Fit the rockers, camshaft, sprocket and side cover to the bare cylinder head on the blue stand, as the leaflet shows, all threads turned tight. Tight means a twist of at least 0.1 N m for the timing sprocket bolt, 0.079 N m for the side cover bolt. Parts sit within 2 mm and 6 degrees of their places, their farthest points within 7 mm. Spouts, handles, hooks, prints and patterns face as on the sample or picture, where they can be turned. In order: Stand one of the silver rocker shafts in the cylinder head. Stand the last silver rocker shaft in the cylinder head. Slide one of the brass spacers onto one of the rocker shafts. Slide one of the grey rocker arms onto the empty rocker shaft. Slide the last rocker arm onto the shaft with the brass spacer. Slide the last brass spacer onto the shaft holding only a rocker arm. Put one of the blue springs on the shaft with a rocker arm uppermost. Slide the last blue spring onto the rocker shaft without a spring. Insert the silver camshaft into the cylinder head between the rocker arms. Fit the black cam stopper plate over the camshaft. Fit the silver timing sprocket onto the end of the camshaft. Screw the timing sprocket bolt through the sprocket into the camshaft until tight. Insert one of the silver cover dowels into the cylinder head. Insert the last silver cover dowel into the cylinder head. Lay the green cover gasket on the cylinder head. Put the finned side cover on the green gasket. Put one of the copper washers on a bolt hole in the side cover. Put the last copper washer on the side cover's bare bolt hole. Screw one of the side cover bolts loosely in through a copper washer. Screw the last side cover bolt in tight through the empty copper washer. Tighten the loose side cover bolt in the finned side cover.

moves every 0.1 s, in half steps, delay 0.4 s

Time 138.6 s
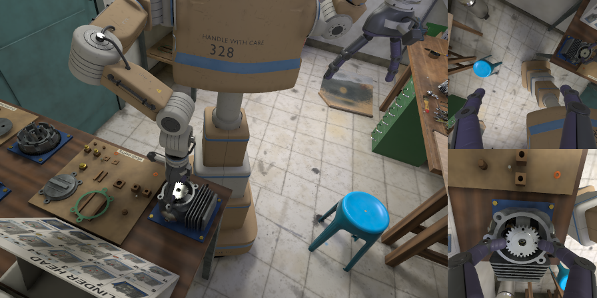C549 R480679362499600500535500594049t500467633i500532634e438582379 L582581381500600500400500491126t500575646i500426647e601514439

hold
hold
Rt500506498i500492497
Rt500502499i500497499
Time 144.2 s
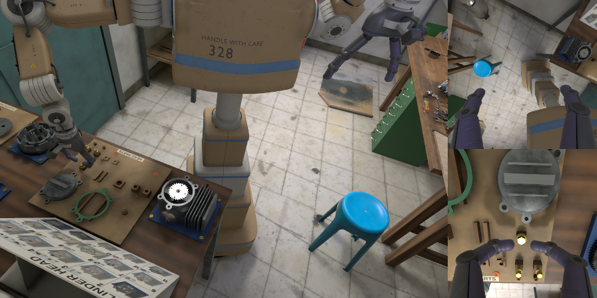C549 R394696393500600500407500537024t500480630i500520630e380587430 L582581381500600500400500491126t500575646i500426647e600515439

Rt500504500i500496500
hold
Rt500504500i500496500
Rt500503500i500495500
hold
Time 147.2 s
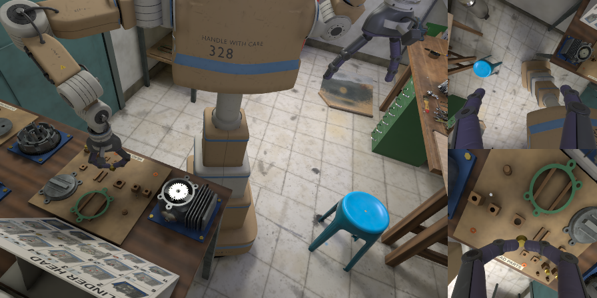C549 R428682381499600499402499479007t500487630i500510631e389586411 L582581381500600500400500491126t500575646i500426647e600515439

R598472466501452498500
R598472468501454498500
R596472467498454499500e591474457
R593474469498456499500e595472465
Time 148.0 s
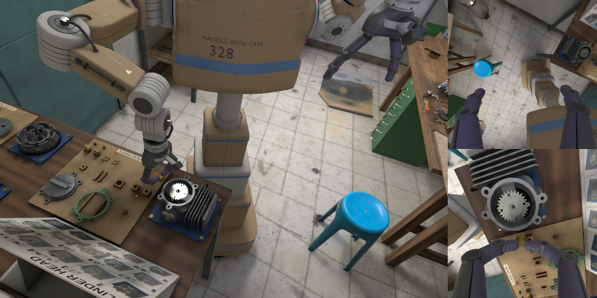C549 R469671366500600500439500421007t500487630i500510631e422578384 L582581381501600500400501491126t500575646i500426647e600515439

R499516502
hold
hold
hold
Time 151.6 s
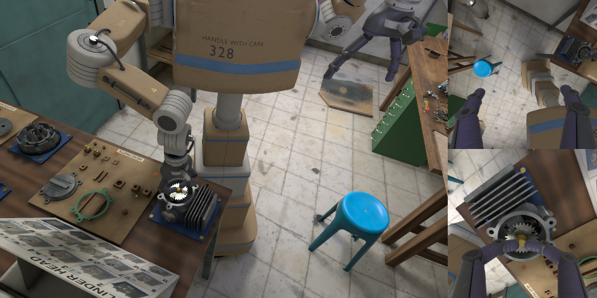C549 R480678362501600499412500452007t500487630i500511631e435584380 L582581381500600500400500491126t500575646i500426647e600515439

R501502503500606500500
R501502503500608500500
R501502503500608500500
R501500503500606500500
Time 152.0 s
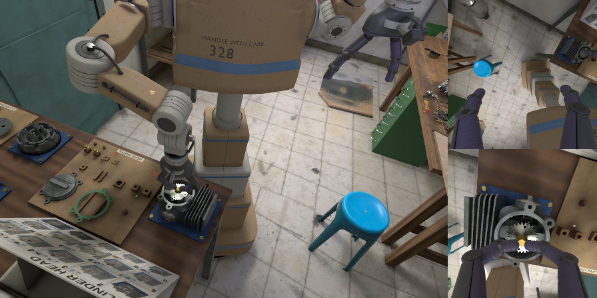C549 R480678362500600499404501528007t500487630i500511631e434588380 L582581381500600500400500491126t500575646i500426647e600515439

R499500502500610500500
R500502500500610500500
R499502502499608502500
R499502502499608502500
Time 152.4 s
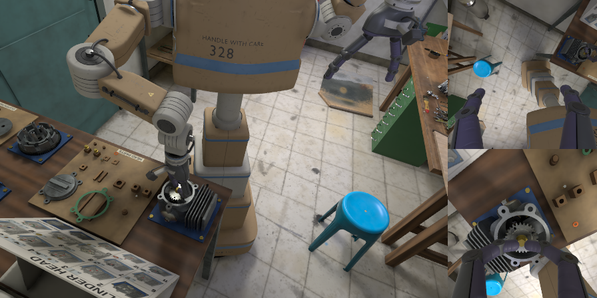C549 R480678362500600499451501587007t500487630i500511631e434592381 L582581381500600500400500491126t500575646i500426647e600515439

R497500501500606500500
R497500501500610500500
R497502503500610500500
R497502503500608500500
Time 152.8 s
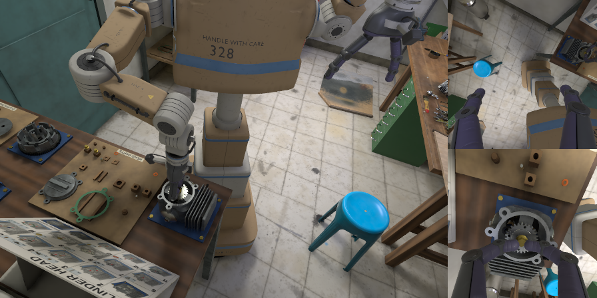C549 R481678362499600499526501596007t500487630i500511631e434596381 L582581381500600500400500491126t500575646i500426647e600515439

R495502502500608500500
R495502502500608500500
R495502502500606500500
R496502505500606500500
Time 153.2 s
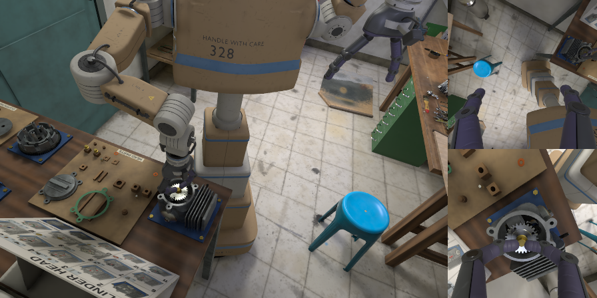C549 R481678362499600500587501550007t500487630i500511631e435596381 L582581381500600500400500491126t500575646i500426647e600515439

R496502505500608500500
R496502505500608500500
R496502505500608500500
R496502505500606500500
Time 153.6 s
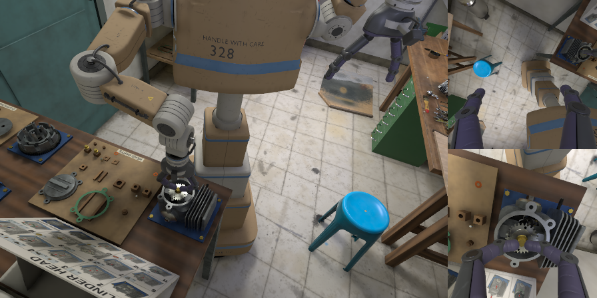C549 R481678362499600500597501474007t500487630i500511631e435597381 L582581381500600500400500491126t500575646i500426647e600515439

R496502505500606500500
R498502506502594501500
R498502506502556501500
R498502506500520500500
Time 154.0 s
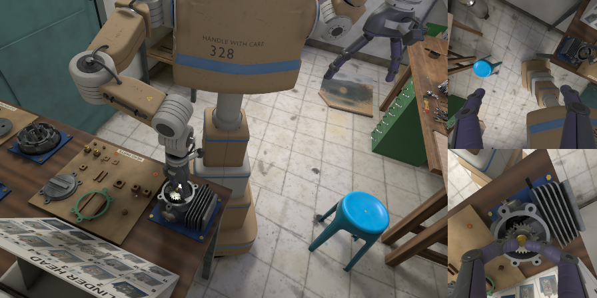C549 R481678362500600500550500414007t500487630i500511631e434597381 L582581381500600500400500491126t500575646i500426647e600515439

hold
hold
R499498502
R499498502500500500500
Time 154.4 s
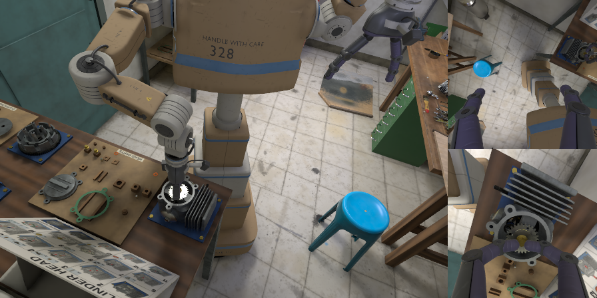C549 R481678362500600501500501400007t500487630i500511631e434597381 L582581381500600500400500491126t500575646i500426647e600515439

hold
hold
R499498504500498500500t500509495i500486492
R498500506t500503498i500495497e501492498
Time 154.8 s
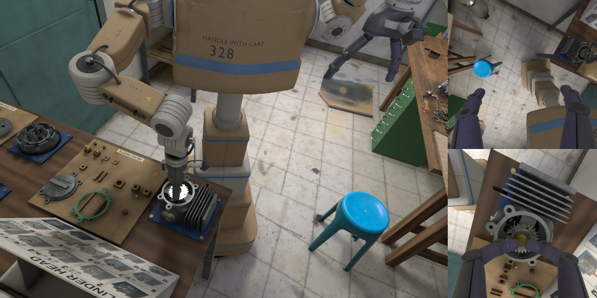C549 R481678362500600500498500400007t500487630i500511631e434597381 L582581381500600500400500491126t500575646i500426647e600515439

R498500506500498500500t500499500i500501500e503488497
R498498506500492500500t500496500i500503500e503486497
R501498504500454500500t500495500i500504500e509462492
R501498503500416500500t500497500e516446491
R499496502500394500500
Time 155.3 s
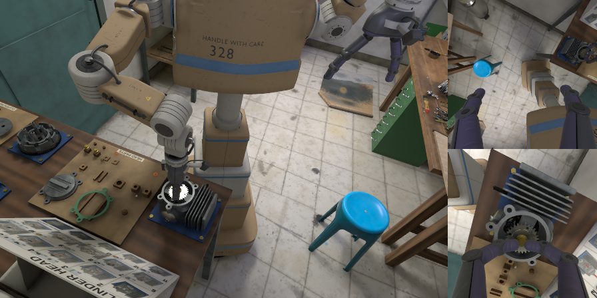C549 R481678362500600500499500400007t500487630i500511631e434596381 L582581381500600500400500491126t500575646i500426647e600515439

R499496502500390500500i500502500
R499498502500390500500e509476499
R499496502500390500500
R499496502500390500500
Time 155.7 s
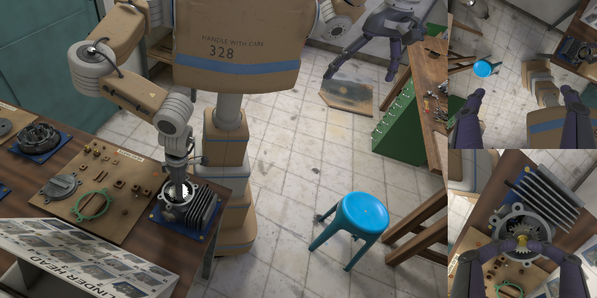C549 R480679362500600500530500405015t500483630i500514631e435589380 L582581381500600500400500491126t500575646i500426647e600514439

R501496503500390500500
R499498502500390500500t500501500
R502496501500390500500
R501498503500392500500
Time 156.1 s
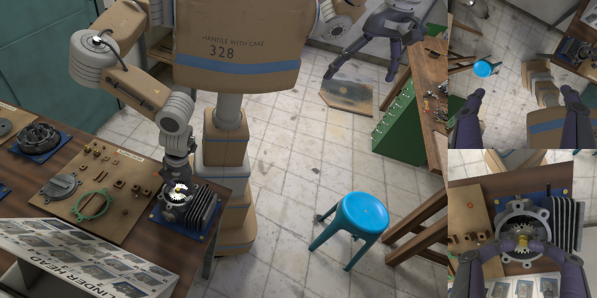C549 R480679362499600500590501456017t500483630i500516631e437584379 L582581381500600500400500491126t500575646i500426647e600515439

R499498502500392500500
R499498502500390500500
R501496503500390500500
R501496503500392500500e513476500
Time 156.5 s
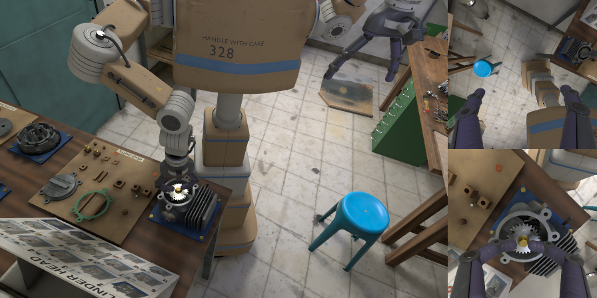C549 R480679362499600499594501534016t500483630i500516631e438580379 L582581381500600500400500491126t500575646i500426647e600515439

R499498502500390500500
R499496502500390500500e506494500
R501496503500388500500
R499498504498390499500e500506500
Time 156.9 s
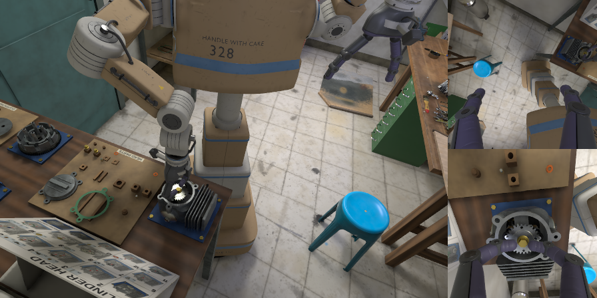C549 R480679362499600499541501591016t500484630i500516631e440577379 L582581381500600500400500491126t500575646i500426647e600515439

R501498504498388499500
R501498504500390500500e494506500
R501496503500392500500
R499498502500390500500e498506499
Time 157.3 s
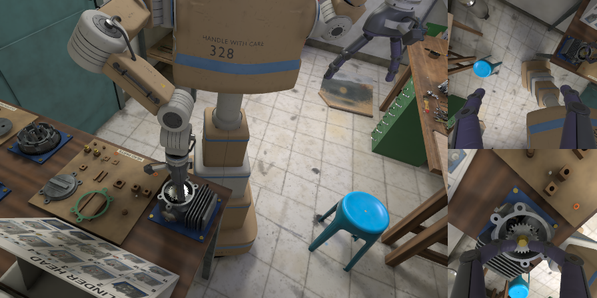C549 R480679362500600499463501593016t500484630i500516631e441574379 L582581381500600500400500491126t500575646i500426647e600515439

R499496502500390500500
R499498504500390500500e498506499
R501498503500398500500
R499498502500436500500
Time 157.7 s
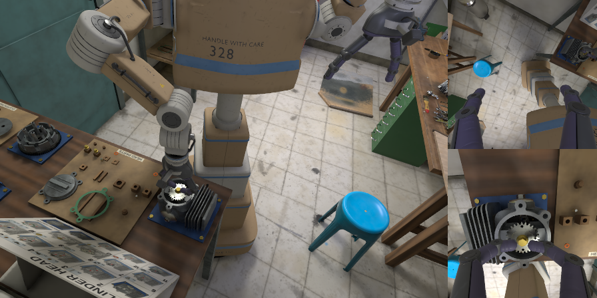C549 R481679362500600499407501537016t500484630i500516631e441574379 L582581381500600500400500491126t500575646i500426647e600515439

R499496502500474500500
R499498504500496500500
hold
Rt500505500i500495500
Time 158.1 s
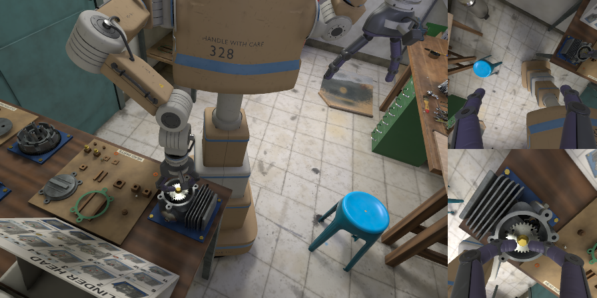C549 R481679362501600500408500461016t500484630i500516631e441574379 L582581381500600500400500491126t500575646i500426647e600515439

hold
Rt500504500i500495500
Rt500503500i500495500
R499498502500508500500t500500499i500496498
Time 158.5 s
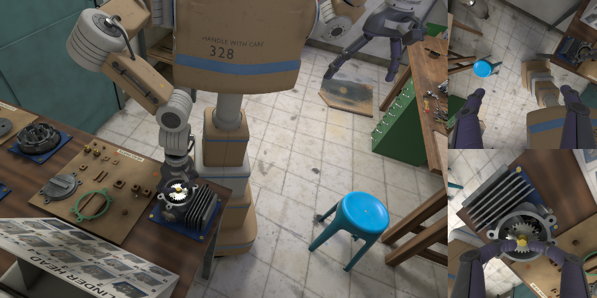C549 R480679362501600500413500451016t500484630i500516631e441574379 L582581381500600500400500491126t500575646i500426647e600515439

R501500503500546500500t500502498i500495497
R501502503500586500500t500503497i500494496
R501500503498606499500t500504498i500493497
R499500502498614499500
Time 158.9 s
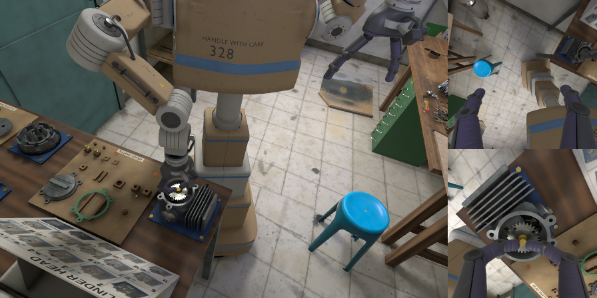C549 R480678362501600500413500451007t500488631i500512631e441574379 L582581381500600500400500491126t500575646i500426647e600515439

R500500500500612500500t500505498i500492497
R500502500500614500500t500506497i500491496
R500502500500612500500
R499502502500612500500t500506497i500489495
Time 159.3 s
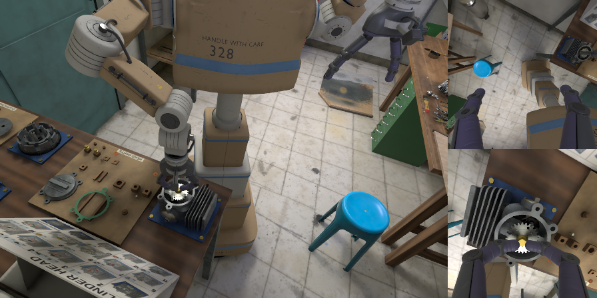C549 R481679362501600499401501510007t500488630i500512630e439577379 L582581381500600500400500491126t500575646i500426647e600515439

R497502501500614500500
R497502501500614500500t500508496i500488494
R497502501500614500500
R497502501500614500500t500508495i500486492
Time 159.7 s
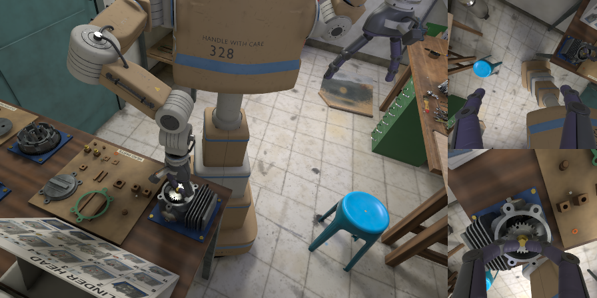C549 R481679362500600498440501580007t500488630i500512630e437582379 L582581381500600500400500491126t500575646i500426647e600515439

R497502503500614500500
R497502503500612500500t500509494i500485491
R497502503500612500500
R497500503502614501500t500510494i500483490
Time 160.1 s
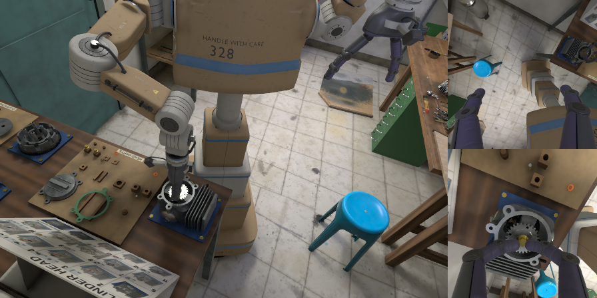C549 R481679362500600498517502599007t500488630i500512631e436587380 L582581381500600500400500491126t500575646i500426647e600515439

R497502503502616501500
R497502503500612500500t500511493i500482489
R496502505500614500500
R498502506500612500500
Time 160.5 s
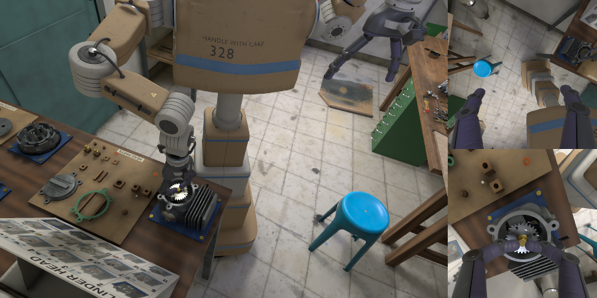C549 R481679362499600499584501555007t500488630i500512630e435591380 L582581381500600500400500491126t500575646i500426647e600515439

R499502504500614500500
R499502504500612500500
R499502504500612500500
R499502504500614500500
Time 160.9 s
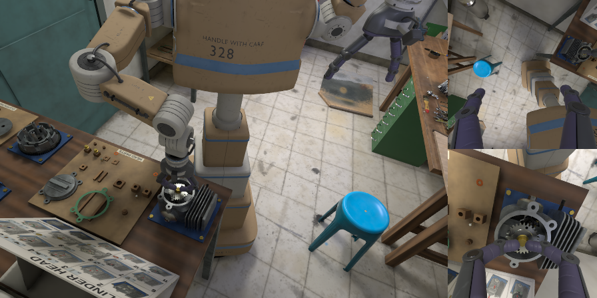C549 R480679362499600500597501476007t500488630i500512630e435595381 L582581381500600500400500491126t500575646i500426647e600515439

R499502504500614500500
R499502504500606500500
R499502504500568500500
hold
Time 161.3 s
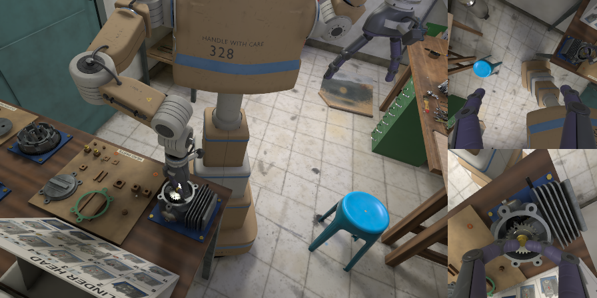C549 R480679362500600500549500413007t500488630i500512630e434597381 L582581381500600500400500491126t500575646i500426647e600515439

hold
hold
Rt500506497i500490495e503488497
R501500504t500499500i500499500
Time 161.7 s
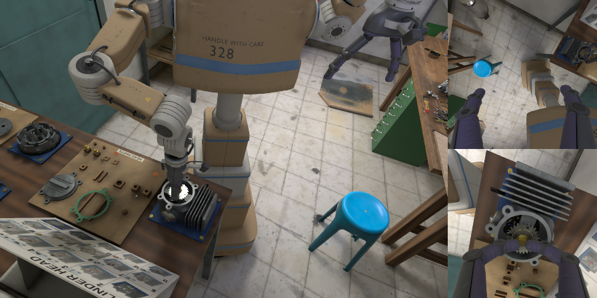C549 R480679362501600500491500400007t500488630i500512630e434598382 L582581381500600500400500491126t500575646i500426647e600515439

R501498503t500498500i500502500
R501498503500492500500t500496500i500504500e506482496
R501498503500454500500e509458492
R499496504500416500500e514450490
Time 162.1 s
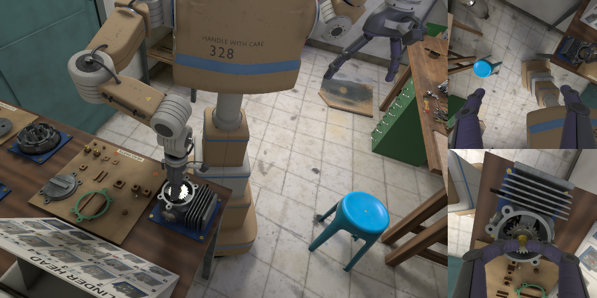C549 R480679362501600500491500400007t500488630i500512631e434596381 L582581381500600500400500491126t500575646i500426647e600515439

R499496504500394500500
R499496502500392500500
R499496502500390500500e511476498
R499496502500390500500
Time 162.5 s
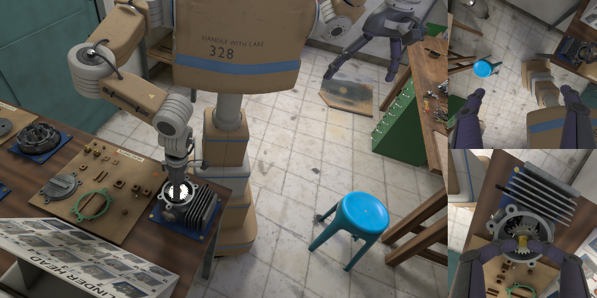C549 R480679362500600500513500401014t500484630i500515630e435592380 L582581381500600500400500491126t500575646i500426647e600515439

R499496502500390500500
R499498502500390500500
R499498502500390500500
R502498501500390500500
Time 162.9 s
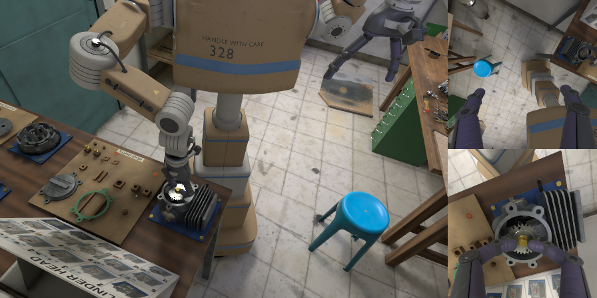C549 R480679362499600500580501439015t500484630i500516631e436585380 L582580381500600500400500491126t500575646i500426647e600515439

R501496503500392500500
R501496503500388500500
R499496502500390500500
R499498502500390500500
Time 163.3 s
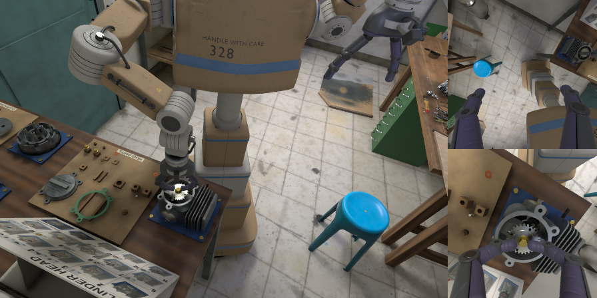C549 R480679362499600500599501515015t500484630i500516631e438582379 L582581381500600500400500491126t500575646i500426647e600515439

R501498503500390500500e517478500
R501498503500388500500
R499496502498388499500e502494501
R499496502500388500500
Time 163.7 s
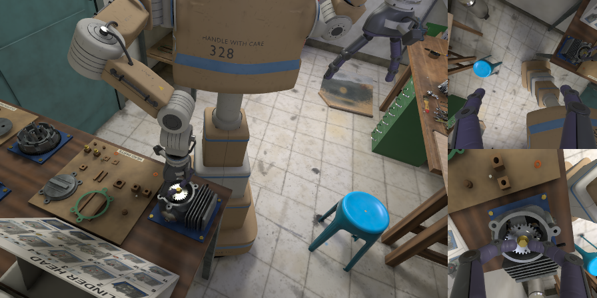C549 R480679362499600499558501582015t500484630i500516631e439578379 L582581381500600500400500491126t500575646i500426647e600515439

R499498502500390500500e500504500
R501498503500390500500
R501498504500390500500e500500500
R501496503500390500500e498504499
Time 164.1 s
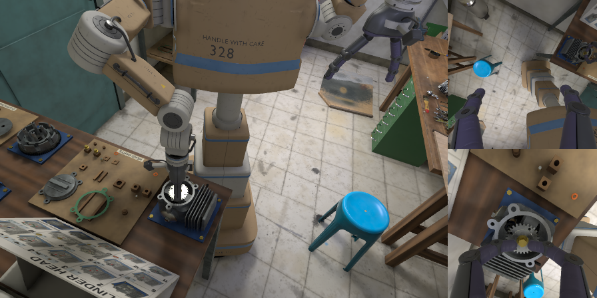C549 R480679362500600498481501598015t500484630i500516631e441575379 L582581381500600500400500491126t500575646i500426647e600515439

R499498504500390500500
R499498504500390500500e498506499
R501496503500392500500
R499498502500396500500e498506499
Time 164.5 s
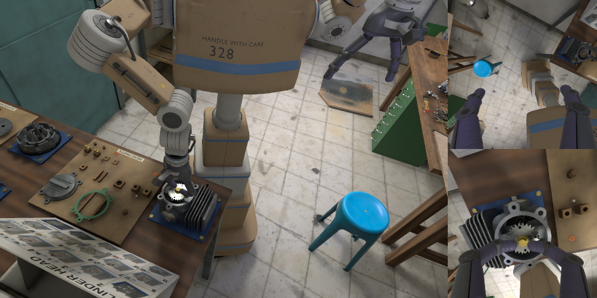C549 R481679362500600499416501554015t500484630i500516631e441574379 L582581381500600500400500491126t500575646i500426647e600515439

R499496502498436499500
R499498504500476500500
hold
hold
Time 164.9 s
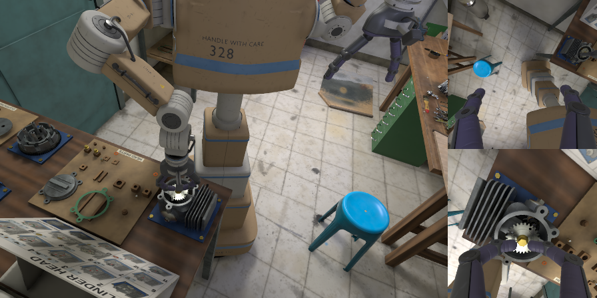C549 R481679362500600500403500477015t500484630i500516631e441574379 L582581381500600500400500491126t500575646i500426647e600515439

Rt500506500i500495500
hold
Ri500495500
Rt500499500i500499500
R499498502500508500500t500502498i500495497
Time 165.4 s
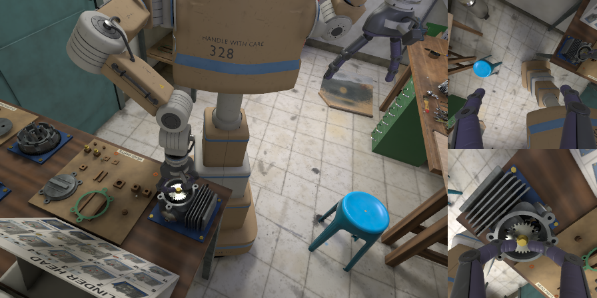C549 R480679362500600500409500458015t500484630i500516631e441575379 L582581381500600500400500491126t500575646i500426647e600515439

R499500502498544499500
R501502503498584499500t500503498i500494497
R501502503500604500500
R499502502500610500500t500504498i500493497
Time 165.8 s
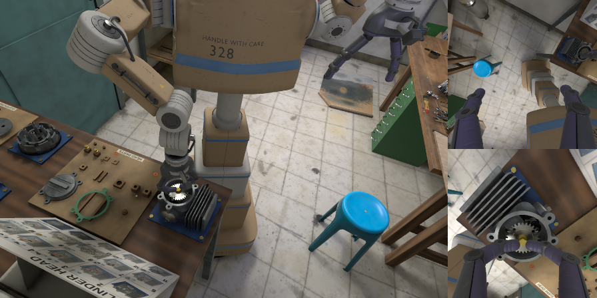C549 R480679362500600500409500459008t500488630i500512631e441575379 L582581381500600500400500491126t500575646i500426647e600515439

R499502502500608500500i500492497
R499502502500608500500
R499502502500608500500t500506497i500491496
R497502501500608500500i500490495
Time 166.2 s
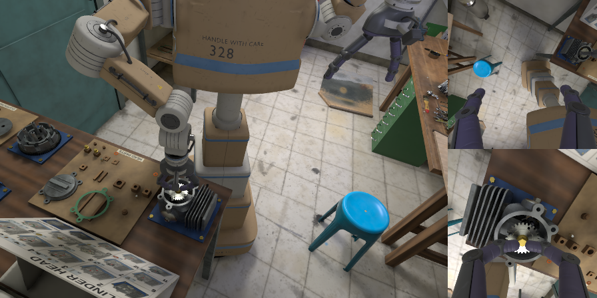C549 R481679362501600499400501508008t500488629i500512630e439578379 L582581381500600500400500491126t500575646i500426647e600515439

R497502501500608500500
R497502501500608500500t500507496i500488494
R497502501500610500500
R497502503500610500500t500508495i500487493
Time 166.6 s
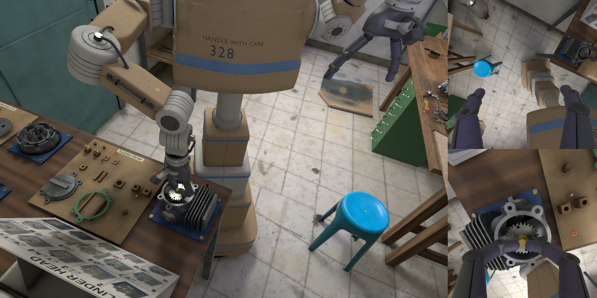C549 R481679362500600498436501577007t500488630i500512630e437583379 L582581381500600500400500491126t500575646i500426647e600515439

R497502503500610500500
R497502503500608500500t500509495i500485492
R497502503502608501500
R497504503502608501500t500510494i500484491
